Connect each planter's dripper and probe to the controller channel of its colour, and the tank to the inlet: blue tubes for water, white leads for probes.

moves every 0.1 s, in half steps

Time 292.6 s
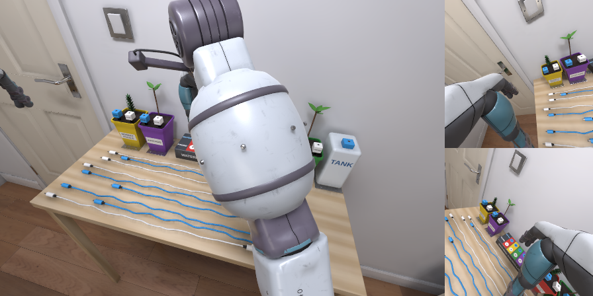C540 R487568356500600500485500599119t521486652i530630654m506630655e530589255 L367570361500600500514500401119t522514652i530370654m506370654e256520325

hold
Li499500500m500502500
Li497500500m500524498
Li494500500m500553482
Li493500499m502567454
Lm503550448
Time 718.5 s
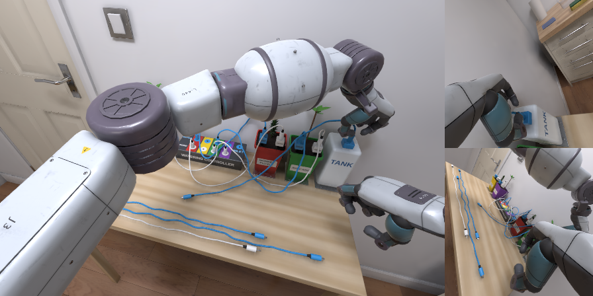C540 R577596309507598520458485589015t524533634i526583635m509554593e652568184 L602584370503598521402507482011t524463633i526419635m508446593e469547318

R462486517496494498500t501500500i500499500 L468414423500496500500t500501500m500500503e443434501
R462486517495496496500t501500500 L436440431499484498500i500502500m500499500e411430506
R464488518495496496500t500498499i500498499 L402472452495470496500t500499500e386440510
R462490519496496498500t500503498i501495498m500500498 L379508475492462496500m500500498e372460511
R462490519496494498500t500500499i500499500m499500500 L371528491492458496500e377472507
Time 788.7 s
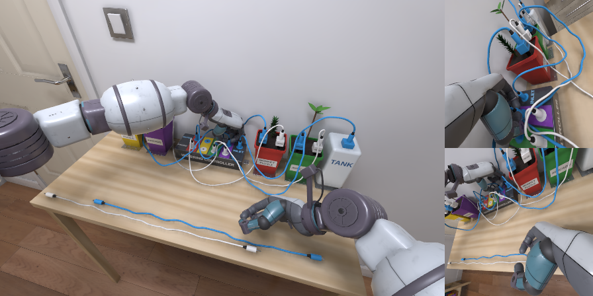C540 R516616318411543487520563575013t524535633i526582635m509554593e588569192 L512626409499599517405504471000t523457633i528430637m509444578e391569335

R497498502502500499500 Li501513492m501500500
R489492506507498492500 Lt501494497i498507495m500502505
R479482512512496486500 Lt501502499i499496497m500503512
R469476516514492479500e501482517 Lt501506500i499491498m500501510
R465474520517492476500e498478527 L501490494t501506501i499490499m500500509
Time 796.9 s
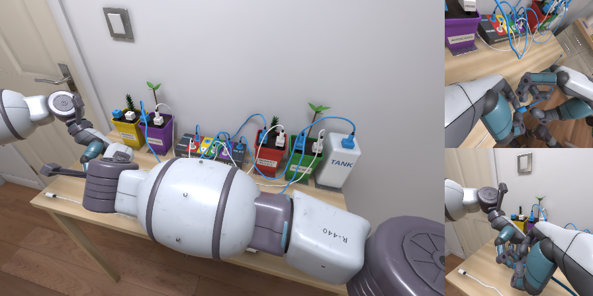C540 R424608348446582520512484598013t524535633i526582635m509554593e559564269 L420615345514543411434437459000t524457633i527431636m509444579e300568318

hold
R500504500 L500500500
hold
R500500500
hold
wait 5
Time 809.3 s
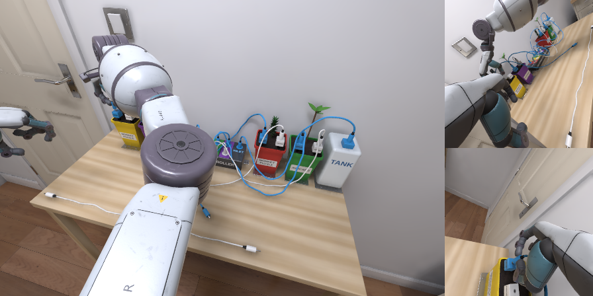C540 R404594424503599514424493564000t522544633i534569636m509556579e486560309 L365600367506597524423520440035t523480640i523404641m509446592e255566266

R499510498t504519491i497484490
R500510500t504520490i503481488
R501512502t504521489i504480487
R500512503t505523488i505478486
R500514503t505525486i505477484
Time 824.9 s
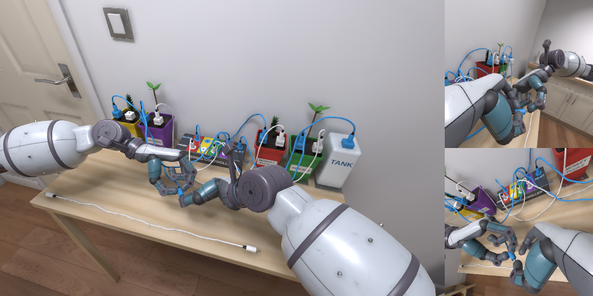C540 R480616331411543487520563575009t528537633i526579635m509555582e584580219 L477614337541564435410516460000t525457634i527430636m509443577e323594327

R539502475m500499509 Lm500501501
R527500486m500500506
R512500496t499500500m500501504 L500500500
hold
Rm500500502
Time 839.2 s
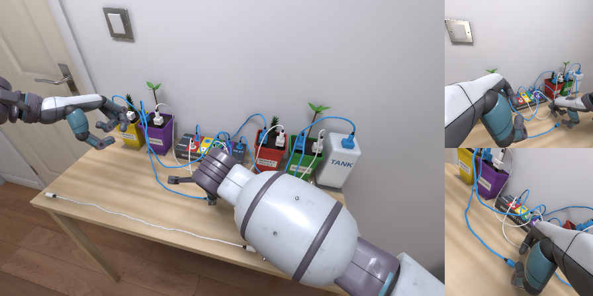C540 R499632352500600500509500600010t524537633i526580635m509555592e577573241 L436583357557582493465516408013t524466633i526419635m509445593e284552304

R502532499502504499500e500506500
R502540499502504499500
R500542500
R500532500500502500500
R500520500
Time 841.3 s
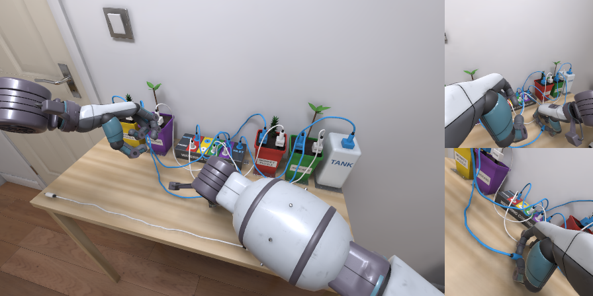C540 R499636352499600499511501599000t524545632i535570635m509554586e576574242 L459584351557582491463516408013t524466633i526419635m509445593e303548318

R482438499468492530500m500500496e494468515 L540506486500502500500e537498522
R477450503462490539500e489480521 L543504490e535498519
R474466502461488541500t504514493i498485491m500500496 L541508491e539500520
R474472502461490541500 L541510491e536504520
R474474500461490541500m500501497 L539514492e535502519
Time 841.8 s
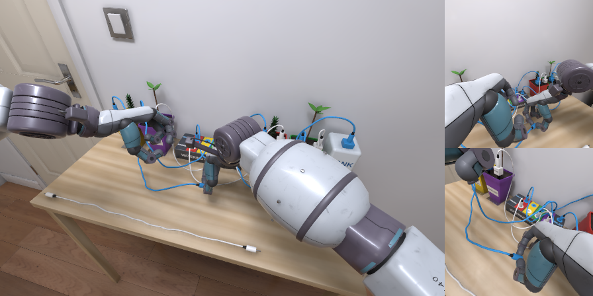C540 R492623350472590468498532595000t524545632i530571635m509554581e574570247 L469586348557582491462516409013t524466633i526419635m509445593e312548323

R472478499459490542500 L533524494
R473478501459490542500 L528528496
R472480499460488539500 L520538500
R472480499461488538500 L514540502
R473482498464490535500 L511536501502502499500
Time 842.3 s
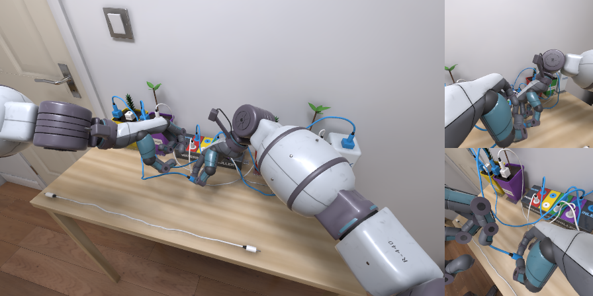C540 R484616348450560438474558577000t524545632i530571635m509555579e567577258 L476594347557582491462516409013t524465633i526419635m509445593e319552327

R479486499471494531500 L508536501
R489492499482496519500t504514493m500501499 L507550509e505526506
L508566514e509536508
Re500494503 L507564512e508536507
L505548509
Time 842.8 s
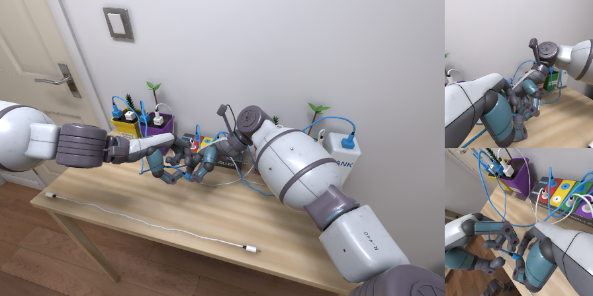C540 R481614348444543429462563568000t525545632i530571635m509556578e564581262 L478607349557582490461516409013t524466633i526419635m509445593e321560329

L501524504
L500510500
hold
hold
Lm500501500
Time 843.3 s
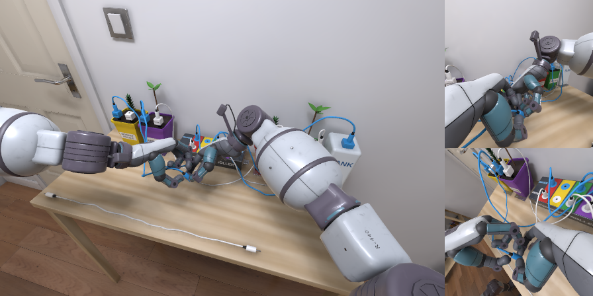C540 R481614348444543429462563568000t525545632i530571635m509556578e564581262 L478610350557582491462516409013t524466633i526419635m509445593e321562329

Rt504514493
hold
L502500499t500498500i500502500
L505504496505496506500t500495500i501505500
L507508492510492513500
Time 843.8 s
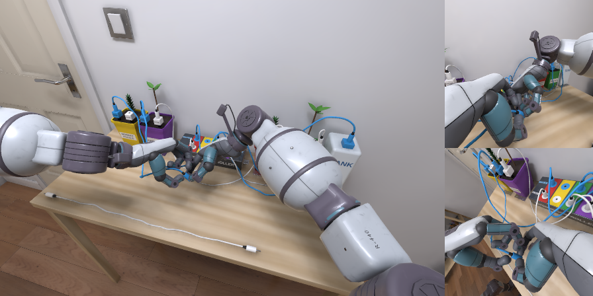C540 R481614348444543429462563568000t525545632i530571635m509556578e564581262 L479611350556582492462517409010t524464633i526420635m509446593e322562329

R500500500 L510512490514490517500i501505500m500499500
L508512491514490517500i500505500
L505508494509494511500t500499500i500505500
Lt500498500i500505500
L502504499t500496500i499500500
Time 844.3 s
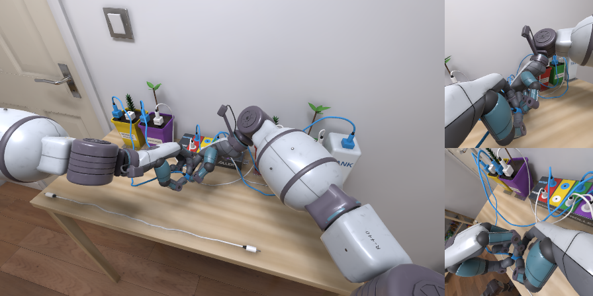C540 R482614348444543429462563568000t525545632i530571635m509556578e564581262 L479613349548588502466521408003t525460633i527427636m509445591e329560331

Rt505515493i500484490 Lt500496500i500499500
Lt500497498i501504498
Lt501489494i502513494m500500498
Rt505515492i495484489 Lt502481489i504520489m500500496
Lt503478488i505522487
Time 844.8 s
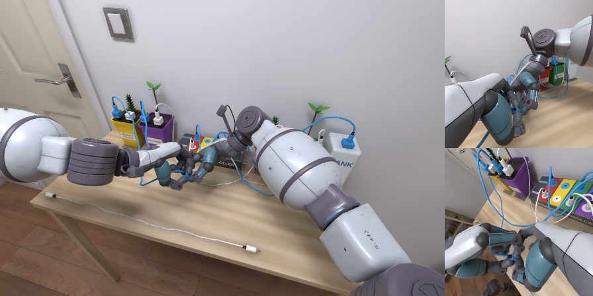C540 R481614348444543429462563568000t526545633i536569635m509556578e564581262 L480612349547588502466521408000t524457632i527429635m509445590e329560332

R501496502500500500500 Lm500500496
R501500502t506515492i500484490 Lm500500496
Ri502485491 Lt503478489
Lm500500496
Rt503509496i500491495
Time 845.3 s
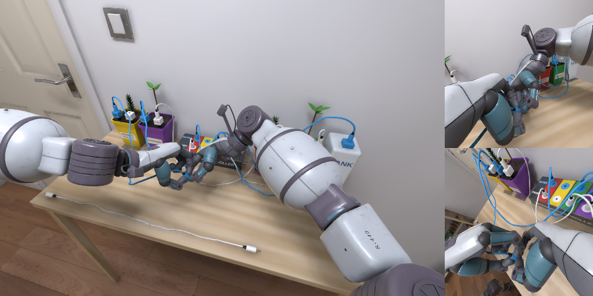C540 R482614348444543429462563568000t527544633i533570635m509556578e564581262 L480613349548588502466521408000t524457632i527429635m509444586e329560332

R498500501t499501499i497498499 Lt503478488i505522487m500500496
R500502500t499500500i497501500
Rt500499500i499501500
R504504499i499502500 Lt503480490i504520488m500500496
R507508499t500499500 Lt502483492i503516491
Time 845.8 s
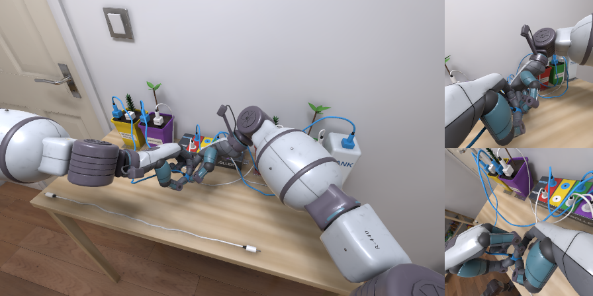C540 R482614348444543429462563568001t525543633i529572636m509556578e564581262 L480613349548588502466521408000t524457633i527430635m509443583e329560332

R516514501t501496500i499505500 Lt502487494i503513493
R526518505t500491500i498510499m500499506 Lt502489495i501511494m500500497
R534518511t499491500i497509499m500498509 Lm500500497
R538516516t499495500i498505500m500499510
R532510515t499499500m500499508
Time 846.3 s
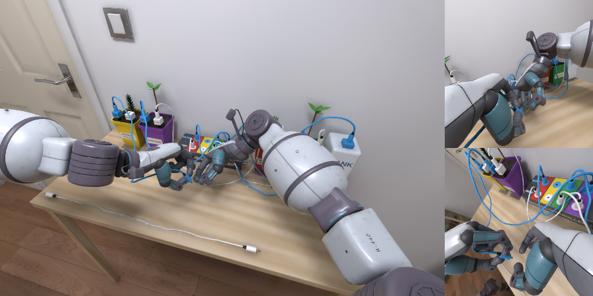C540 R488618349444543429462563568014t525534633i526582635m509554587e564583262 L480613349547588502466521408001t524458633i528430636m509443579e329560332

Rm500500506
R504500502
hold
hold
hold
R504496495506498495500 L505492516506508508500e510472500
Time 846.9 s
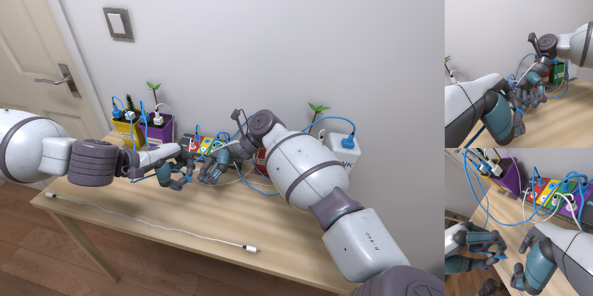C540 R491619351444543429462563568013t524534633i526582635m509554593e563583262 L480613349548588502466521408001t524458633i528430636m509443579e329560332

R508490491515498491500 L514482535514518515500
R513482487525496486500 L523472553520528522500t502487495i502513494m500501499
R516482485529496485500e529470459 L525470562524532527500t502485493i502515492e534434499
R515480483531496484500 L527466568527536528500t502483492i503517490e540424496
R515480481532496483500 L526466569527536528500t502480490i503519488
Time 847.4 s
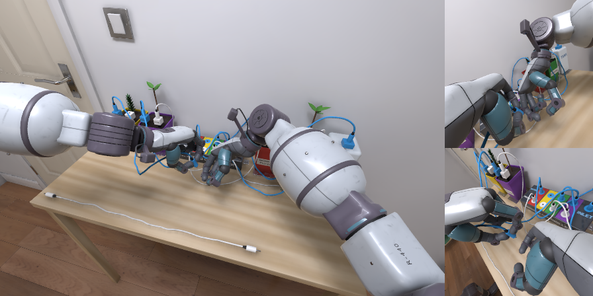C540 R494616348452562438467553578013t524534633i526582635m509554593e569577255 L484607362531595509441526423000t524458633i527430636m509444579e337545332

R514480482531494481500 L527468568527536528500t503478489i505521487
R516482482531496481500 L526466569528536529500t503476487i505523485
R515482483531496484500 L526468569528536529500e557440491
R515482481531496484500 L527468568527536528500e559448492
R514480479531494484500 L529468566527536528500e559464495
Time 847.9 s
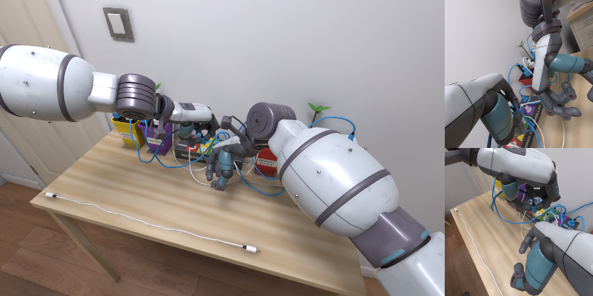C540 R498612344466583456470535589013t524534633i526582635m509554593e575573244 L490600380512596524415523453000t524457633i527430636m509444579e351530330

R515482481532494483500 L526474569527534528500e557482499
R514484482532496483500 L523486571521530524500e554502504
R514484482531496484500 L524500573516524521500e556522510
R514484482529496482500 L521518572510516513500e549540515
R515484481529494482500 L520534568503508508500e548550516
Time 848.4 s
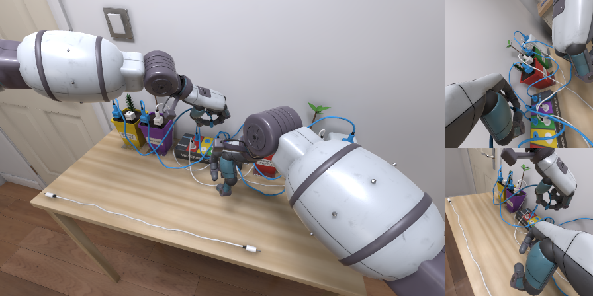C540 R503608340482596480471514595013t524534633i526582635m509554593e581570231 L496597398502593537403511477000t524457633i527430636m509444579e365533332

R514486479531494484500 L516546566497502502500e544554514
R514486479532496483500 L512552561494498499500
R515488481532496483500 L495556549492496499500
R515486481531496484500 L477560538489494499500
R514486479531494484500 L462564527486494498500t503479489i504520487
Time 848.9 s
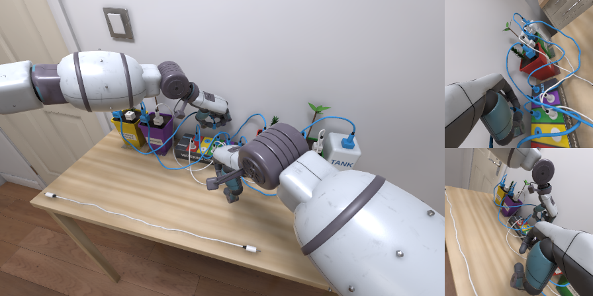C540 R507605336497600507467493594013t524534633i526582635m509554593e585570217 L497610412501595531403508476000t524457633i527430636m509444579e373547335

R512488480528494483500 L461564518486494498500t502483492i503517490m500500498e487540510
R509492485523496487500 L469550509490494500500t502487494i503513493
R507494492514498492500 L482530506493496501500t502488495i502512493
L493514501
R502500499
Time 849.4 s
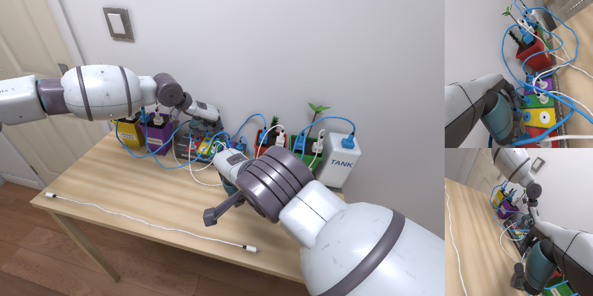C540 R510603334506597523463480591013t524534633i526582635m509554593e586570208 L490621414500597523404507471000t524458633i529430636m509444578e370554336

R500502500500500500500 L500502500m500500501
hold
hold
L500508503493500498500
R500500500 L501516504488500494500
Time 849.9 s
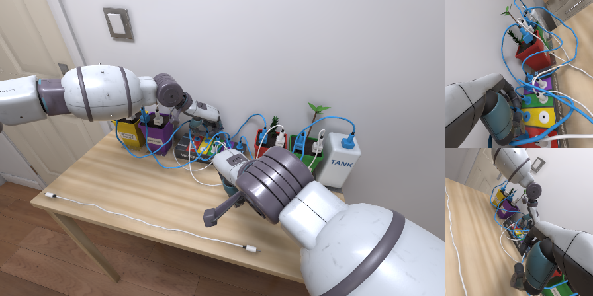C540 R510603334506597524463480591013t524534633i526582635m509554593e586570208 L490621414500598521404506471000t524458633i529430636m509444578e371555336

L501520504488500494500t502486494i501513493
L501516504t502488495i501512494
L501512502
L500510500i501512493
L498512501t502485493i501514491
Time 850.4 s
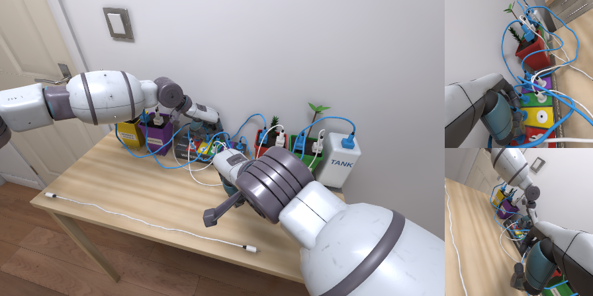C540 R510603334506597524463480591013t524534633i526582635m509554593e586570208 L491625415502599516405507471001t524458633i528430636m509444579e371559337

L498514501t503483492i502516490
L500514503t503480491i504518489
L500516503t503478489i504520487
Lt504476487i505522485
Lt504475486i505523484
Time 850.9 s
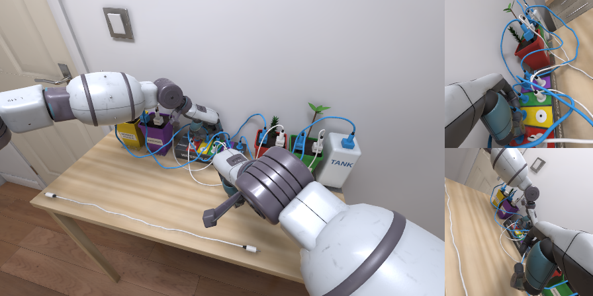C540 R510603334506597524463480591013t524534633i526582635m509554593e586570208 L491626415503599517405507471000t524458633i528430636m509444578e371560337

hold
Lt504475487
hold
L500518503
L498522504
L498528504
L498534504
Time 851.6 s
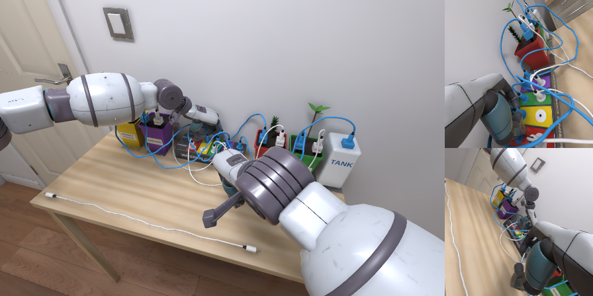C540 R510602333506597524463480591013t524534633i526582635m509554593e586570208 L491626415503599517405508471000t523458633i527430636m509444578e371561337

L498536504
L499538506
hold
L498536504
hold
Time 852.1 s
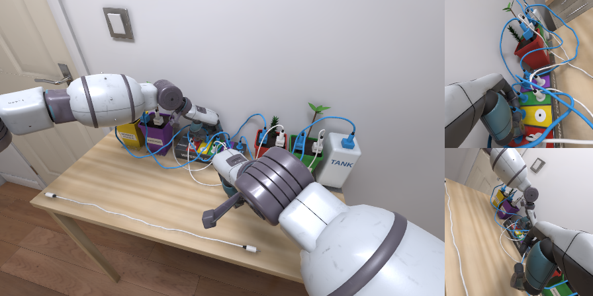C540 R509602333507597524463480591013t524534633i526582635m509554593e586570208 L491627415503599517405508470000t523457632i527430636m509444578e371561337

hold
L499538506e502508499
L498542507
L498544507
L498546507
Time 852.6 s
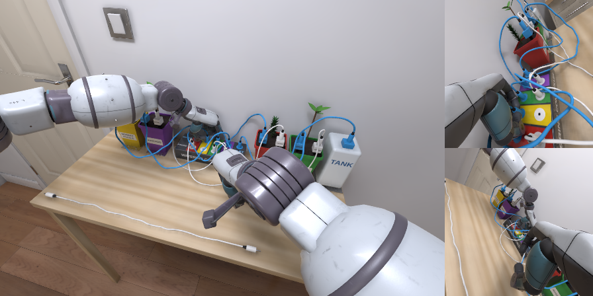C540 R510602333506597524463480591013t524534633i526582635m509554593e586570208 L490628415503599517405508471000t523458632i527430636m509444578e372561337

hold
hold
hold
L500522503
L500508500
L500502500
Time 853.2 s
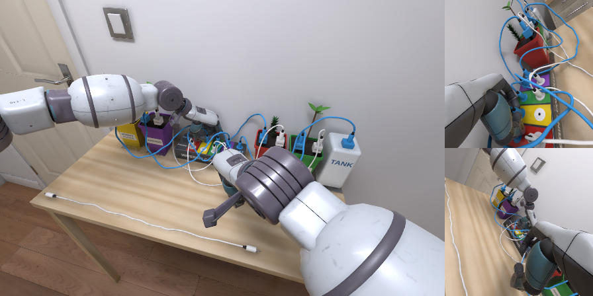C540 R510603334506597524463480591013t524534633i526582635m509554593e586570208 L490628415503599516405507470000t523457633i527430636m509444578e371561337

L500500500
L500500500
hold
hold
L500498500
hold
L502496499
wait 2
R487496503501502502500 Lt504478488i504521486m500501501
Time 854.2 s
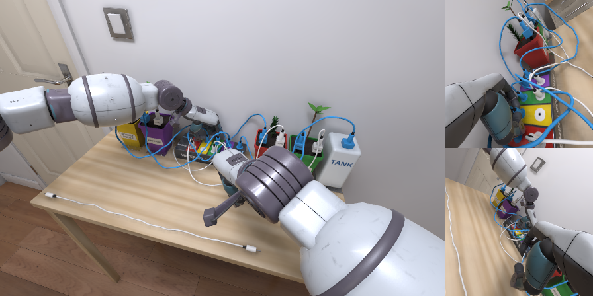C540 R510603334506597523463480591013t524534633i526582635m509554593e586570208 L490627415502599516405507471000t523457633i527430636m509444579e371561337

R475494507502504503500 Lt503489494i502509493m500502506
R462490509502504503500e493492533 L500498500t501502499i499496498m500502512
R456490512501506504500 L500494497t501506500i498491499m500500510
R450486514502506506500 L503470485t501507501i498490500m500499510e493474498
R449488512502506506500 L504442469t501506500m500500507e484450495
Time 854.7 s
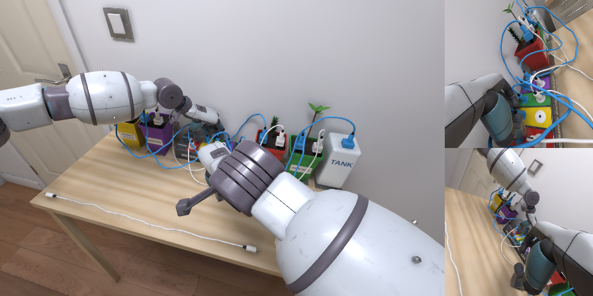C540 R499600337503597525468478592013t524534633i526582635m509554593e585569216 L491624413503599516405507471009t524463633i526421635m509445592e371559337

R449486512504506505500 L496410452i500498500m500500505e463432491
R447486511504506505500 L484394437e449426489
R449486512504506505500 L465394426500498500500m500500499e431416483
R450486514504506505500 L449410418497492500500t500499500m500500498e418412476
R450490514504506505500 L428444411494484499500e401416468
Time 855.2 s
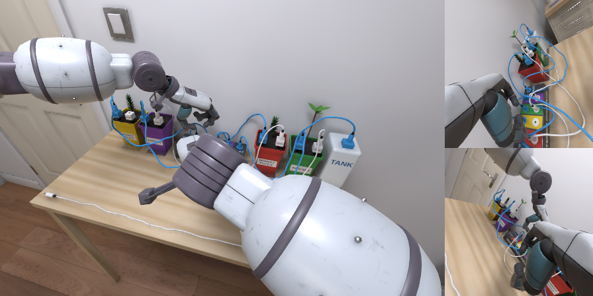C540 R486597340501596527475474593013t524534633i526582635m509554593e582569228 L483600396502599517406508467012t525465633i526420635m509445594e357539333

R448486515504506505500 L417466407494478499500
R447488513504506505500 L408484402494474499500
R450488514502506503500 L407488400494474499500e391470464
R451488512501506504500 L405490401492474499500e390502469
R450488514502506506500 L403492408492472499500e391522471
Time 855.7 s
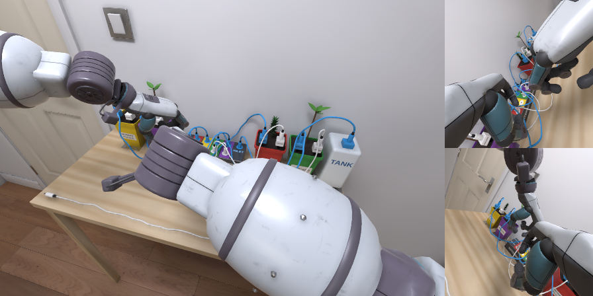C540 R473593344498596529481471594013t524534633i526582635m509554593e577569241 L460595371501599513416508447011t525464633i526420635m509445593e330527324

R448488515504508505500 L393498418493470501500e388540470
R448488515504506505500 L385502430494470499500e388542463
R450486514504506505500 L375506447494470499500e388534453
R450488514504506505500 L369512462493470501500e389544449
R449486512504506505500 L368516476493472501500e391556445
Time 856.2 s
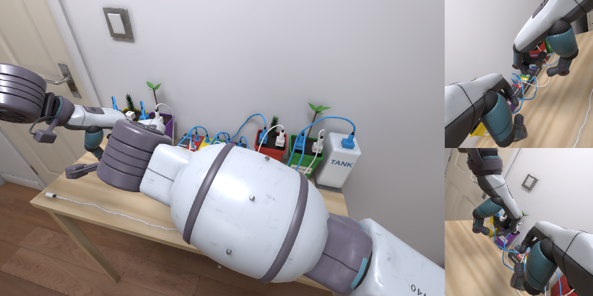C540 R460590347495594533487467594013t524534633i526582635m509554593e570568254 L430596356500600509432507427011t525464633i526420635m509445593e301536313

R450488514502506503500 L365524489493472501500e395552437
R450488514501506504500 L364524497493472501500e401540428
R450488514502508506500 L362524499493472501500e406538421
R450488514504508505500 L364522497494472499500e409544416
R449488512504506505500 L362522499494472499500e416544411
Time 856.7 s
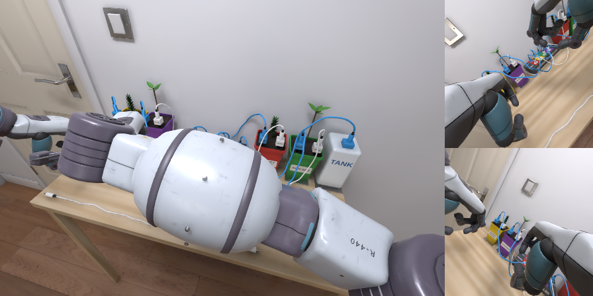C540 R447587351493593535495465593013t524534633i526582635m509554593e561567266 L396601355500600505452504413011t525464633i526420635m509445593e276548295

R449488512504506505500 L364524497494472499500
R450488514504506505500e459492545 L366526498494472499500
R450486514504506505500e456488544 L375542499496474501500
R450488514504506505500e459492542 L388564499496476501500
R450488514502506506500e456496542 L423596499497484502500
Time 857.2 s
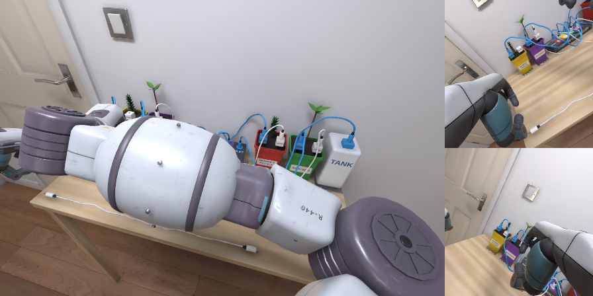C540 R434583354490592538501462593013t524534633i526582635m509554593e550565278 L365613354500600500473501404011t525464633i526420635m509445593e258561272

R453488514501506504500e455494540 L459614499498492501500
R461490512502506503500e460494534 L487606500
R472494509e474494522 L497580500
R484496502501502502500 L502542499
R494498499
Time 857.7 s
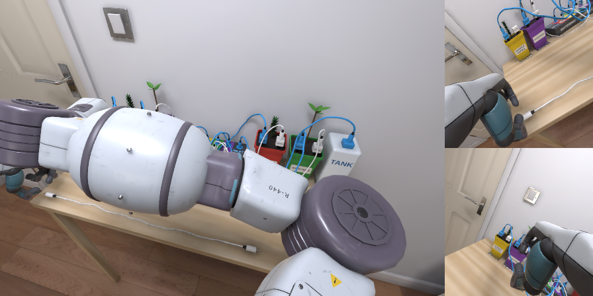C540 R426581357490592539505461592013t524534633i526582635m509554593e542564285 L362633354500600500474500403011t525464633i526420635m509445593e256567268

hold
hold
hold
L498516501500502500500
L498532501500504500500
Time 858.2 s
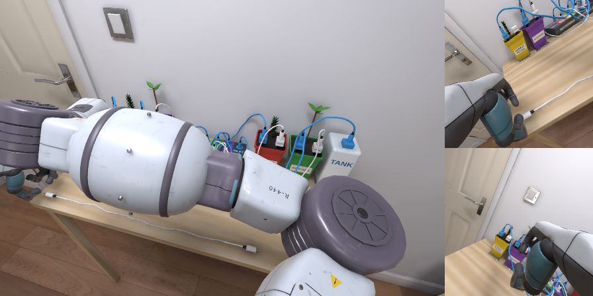C540 R427581357490591539505461592013t524534633i526582635m509554593e542564285 L362634354500600500473500404011t525464633i526420635m509445593e256567268

L497544500
L498540501500502500500
L500530500
L500518500
hold
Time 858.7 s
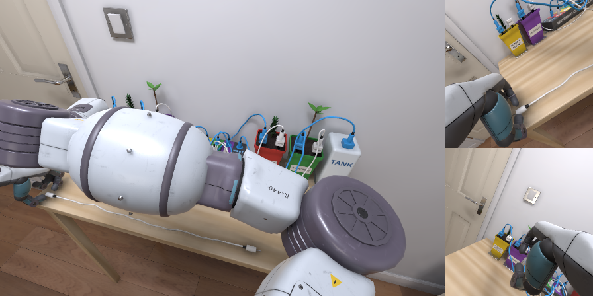C540 R427581357490591539505461592013t524534633i526582635m509554593e542564285 L362642354500600500472500404011t525464633i526420635m509445593e257568269

hold
hold
R490502500500500503500 Lt499497500i500503500
R479502499498500507500 Lt499496500i500505500
R466504496497500512500
R461502495495502514500 L500502500t500497500i500505500
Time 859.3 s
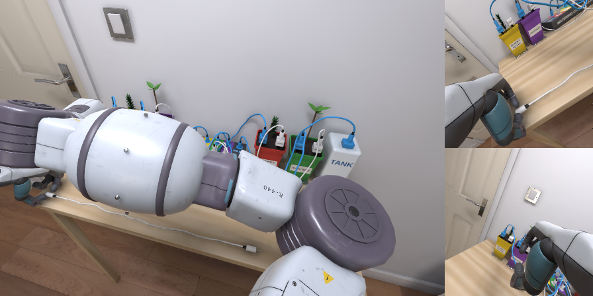C540 R423582356486591538507463593013t524534633i526582635m509554593e540566287 L362642354500600500472500404006t524461633i526424635m509445593e257568269

R456504496494502515500 Li500505500
R456504496494502515500e476512518 Lt500498500i500505500
R455506494495500516500e475512517 Lt500497500i500505500
R457502493497500515500 Lt500499499i500502499m500500499
R457504493494500515500 Lt501492496i501508495m500500496
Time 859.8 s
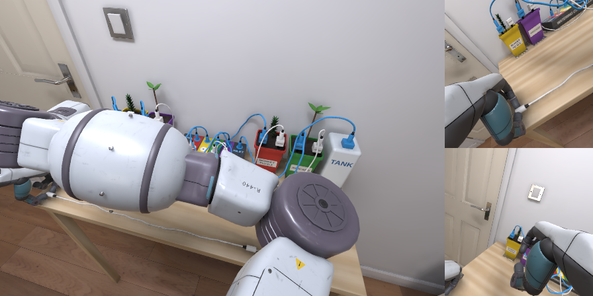C540 R411583355474590534513468594013t524534633i526582635m509554593e533569292 L362642354500600500472500404001t524459633i527429636m509445593e257568269

R458504495494502515500 L500496500t502486493i503513492
R456504496495502516500 L500468500497502500500t502484492i503514491m500500496
R456504496497500515500e475518514 L504438502492504496500t503484493i503515492m500500496
R458504495497500515500 L512430506475508491500m500500496
R457504493494502515500 L521440511459514489500m500500496
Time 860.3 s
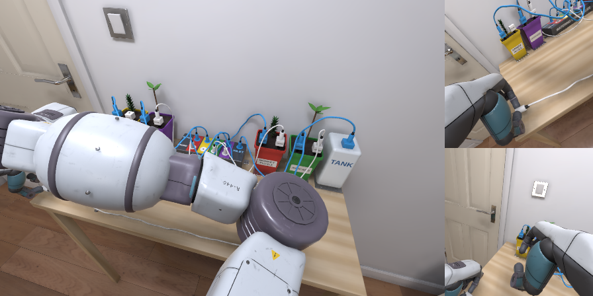C540 R400583353462588530517475595013t524534633i526582635m509554593e526574296 L363633354502600493469494405000t524456632i528430635m509445587e257566269

R458508495494502515500e481516512 L527454515448520485500m500500496e534464563
R458506498494500515500e473520514 L529464515445522485500
R458510498495500514500e470528513 L528472513445520485500m500500496
R459514496495502514500e471534512 L530476512445520485500
R464522500497502512500e478530507 L530476512445520485500m500500497
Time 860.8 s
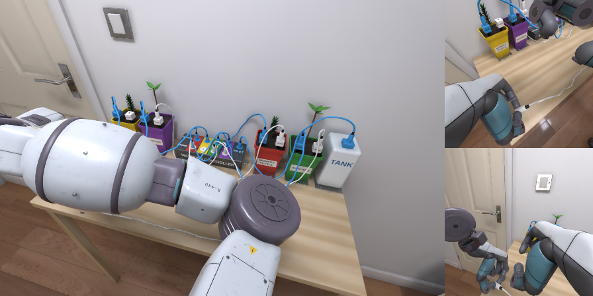C540 R388586352452584526521482596013t524534633i526582635m509554593e519580299 L370623355509585449451459423000t524456632i528430635m509445581e267559286

R472532504497500510500e482532504 L531480511445520485500m500499498
R479540506e488532501 L531480511446520483500
R486540508500500503500e494528499 L531482511446520483500
R491538507 L527482509452518487500
R495538506 L523486507461514490500
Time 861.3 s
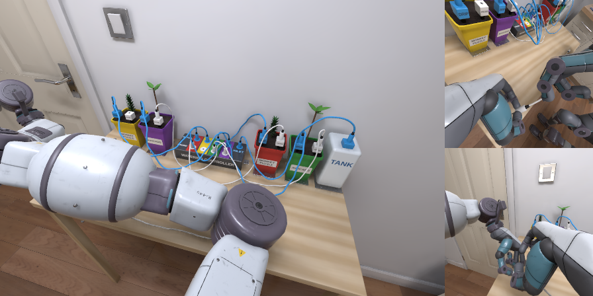C540 R383595353448582525522484596013t524534633i526582635m509554593e516587300 L378617356506553415433439457000t524456632i528430635m509444579e284559305

R499550508 L514492502477508493500
R500566510e507538489
R500566510e507536489
R501548507e504528492
R501528504e504516495
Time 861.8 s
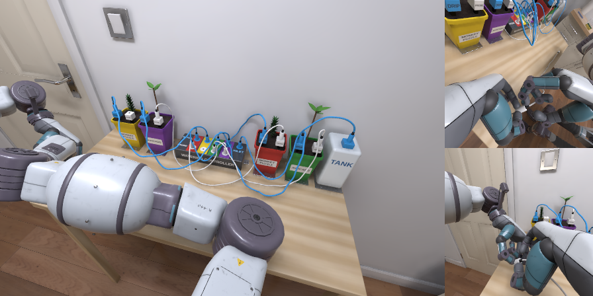C540 R383608356448582525522484596013t524534633i526582635m509554592e516596298 L379615356505543410430437466000t524456632i528430635m509444579e288561309

hold
Rm499500501
L500500500
R499500498
hold
